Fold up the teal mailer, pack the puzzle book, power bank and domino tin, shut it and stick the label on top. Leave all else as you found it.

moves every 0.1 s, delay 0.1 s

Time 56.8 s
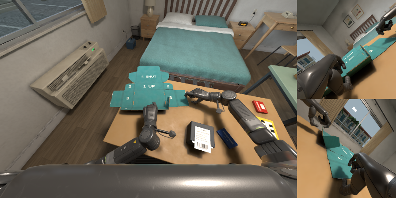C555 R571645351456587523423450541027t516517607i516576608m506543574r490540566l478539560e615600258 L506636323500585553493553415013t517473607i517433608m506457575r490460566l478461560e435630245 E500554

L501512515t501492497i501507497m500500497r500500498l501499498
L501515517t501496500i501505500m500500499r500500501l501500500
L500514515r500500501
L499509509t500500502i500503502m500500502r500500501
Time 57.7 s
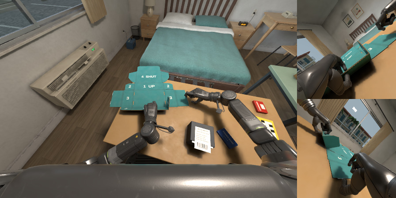C555 R571645351456587523423450541027t516517607i516576608m506543574r490540566l478539560e615600258 L507642330500585553493553415002t518466606i518441608m506457574r490460566l479461560e435630248 E500554

Lt499503502i500503502m500500501r500500501l500500501
Lt500497498i500503499m500500501r500500501l500500501
Lt502487491i503512491m500500497r500499498l500500498
Lt503478485i504518484m500500497r500500497l501500497
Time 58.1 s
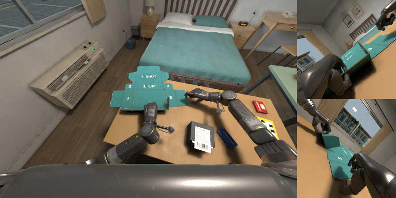C555 R571645351456587523423450541027t516517607i516576608m506543574r490540566l478539560e615600258 L507642330500585553493553415000t518465606i519447608m506457574r490460566l479461560e435630248 E500554

Lm500500497r500500497
R499500499 L499499499t503478486i505519486m500500497r500500497l501499497
R496503495 L497492496r500500497
R493507490 L496485492m500500497l500500498
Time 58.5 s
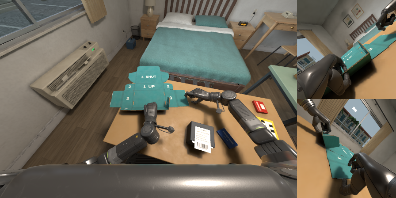C555 R571645350456587523423450541027t516517607i516576608m506543574r490540566l478539560e615601257 L507642330500585553493553416000t518462605i519448606m506456571r490460562l479461556e435630248 E500554

R491506488 L495481491i505519484m500500497r500500497l500500498
R490504490 L495482491e499500500
R487502494 L496488495m500500497r500499497l500499498e499500501
R483502498 Le501500501
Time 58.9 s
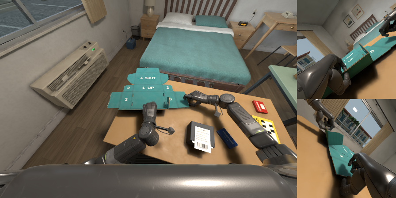C555 R568647346456587523423450541027t516517607i516576608m506543574r490540566l478539560e615601254 L505635327500585553493553416000t518462605i519448607m507456567r490460559l479460554e434630247 E500554

R481501500 Li505520483m500500497l500499498
R482499500t501501500
R488497501500499501500 L500501500m500499498r500499499l500499499
R494492501500497501500 L500504500
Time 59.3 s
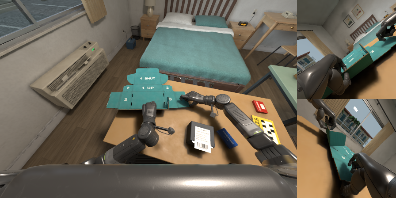C555 R561647346457587523423451541028t516517607i516576608m506543574r490540566l478539560e614602254 L505634326500585553493553415000t518462605i519448607m507456564r490459557l478459552e434630247 E500554

R495481502500496500500 L499509500
R492470502500496499500 L499514500r499499499
R485463502499495499500 L499516500
R479460502499494498500e507484515 L499515500
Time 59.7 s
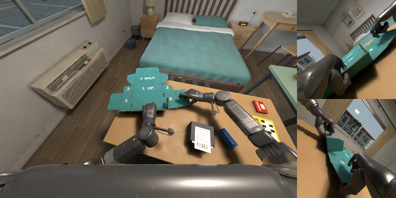C555 R558640346456587521421451537027t516518607i516576608m506543574r490540566l478539560e615600256 L505638326500585553493553416000t518462606i519448607m507455563r490458556l478458551e434630246 E500554

R472460502499494498500e504485518 L499511502
R468464503499494497500 L499507503
R464470502499494497500 L499506503
R460475503499494496500t500500499 L498506504
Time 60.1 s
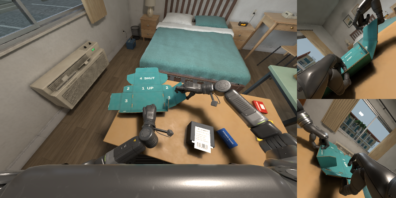C555 R548625347457589516417454531027t516518607i516576608m506543574r490540566l478539560e617595264 L505642327501584554493554416000t518462605i519448607m507455563r490457556l478458551e433630245 E500554

R457481503498495495500
R454487503498495495500 L498505503
R453493502498494494500
R457496502498494494500
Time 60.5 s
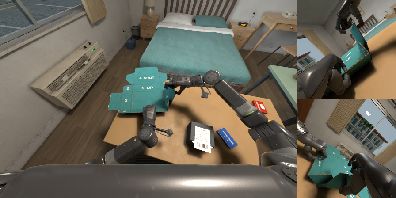C555 R531617348462592511412460525027t516518606i516576608m506543574r490540566l478539560e611594275 L505642327501584554493554416000t519462605i519448606m507455563r490457556l478458551e433630245 E500554

R483490502
R510481502500499499500
R527475502
R528477500 Lt502478485i505519485
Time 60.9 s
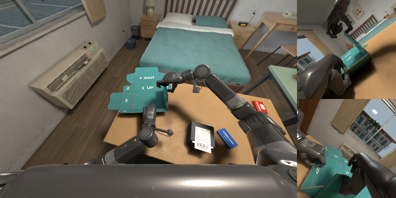C555 R524612348467594507408466520027t516518606i516576608m506543574r490540566l478539560e607592282 L506642327501584554493554416000t519462605i519448606m507455563r490457556l478458551e434630245 E500554

R518485500
Re505494499
L499504501
hold
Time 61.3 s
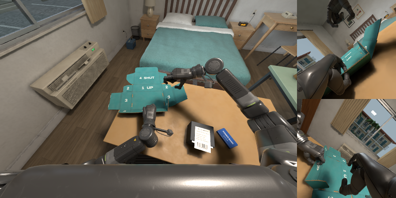C555 R531606348466594507408466520027t516518606i516576608m506543574r490540566l478539560e611588281 L505642327501584554493554416000t519462605i519448606m507455563r489457556l478458551e433630245 E500554

hold
hold
R499500502
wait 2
R499500501
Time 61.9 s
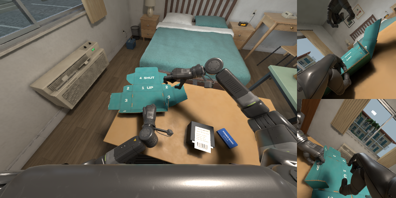C555 R531606348466594507408466520027t516518606i516576608m506543574r490540566l478539560e611588281 L505642327501584554493554416000t519462605i519448606m507455563r489457556l478458551e433630245 E500554

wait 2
R490500507500500497500t499494505i499505504 L499502500t500488494i502511494
R481501513499499495500t499490512i499511513 L499501498t500500501i500501500
R475502516499499494500t499487516i499513516 Lt500501500i500499500
R475503516499499494500t500484513i500515512 L499499499t500502499i500499499
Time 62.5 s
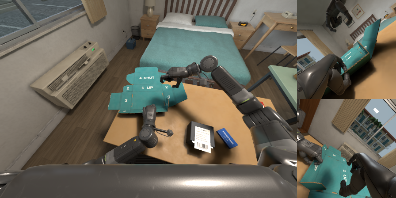C555 R527607351471595506407470520038t516511614i515584617m506543574r490540566l478539560e608588285 L505643327501584554493553416000t518463606i519447607m507455563r489457556l478458551e433630245 E500554

R477506514499499495500t500482507i500513505 L499493494t500502499i500498500
R479510512499499495500t501484501i501512500 L500486487t500503500i499497500e500501497
R480514509499499494500t500490499i501509498 L501477478t500508501i499490501m500501504r500500503l501502502e502501493
R481516508500499494500 L498471473t500503501i499495501m500501506r500501504l501502503e501501489
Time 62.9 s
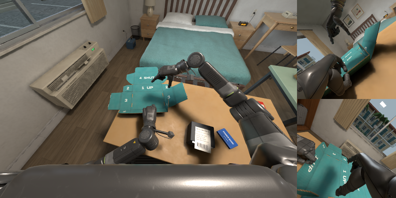C555 R518610357478597504404478519067t516490624i515602625m506543574r490540566l478539560e599587293 L506639323500585553493553415002t518466606i519444607m507455563r490457556l478458551e433630243 E500554

R483519506500499494500i500504499 L484477482501501501500t499506501i499492501r501503505l501502505e488498491
R485521505499499494500 L469487496501502502500t498509500i498490500m500500506r500502505l500501504e469495497
R485521505499499495500 L462493504503505503500t497511500i498485500m500500505r500500504e456491502
R485522506500499495500 L463493505504508504500t498510500m500501505r500499503l500500502e449486503
